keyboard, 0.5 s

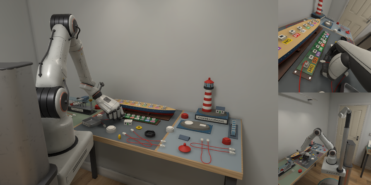R -163 535 1166, 11 97 23, 89 0 -45, 0, tips 24 52 155, 26 81 157, 9 63 95, -14 59 84, -30 57 76. Base. Camera 534, -1 29 96, 100 2 0

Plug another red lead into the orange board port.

> d6 r2 w8
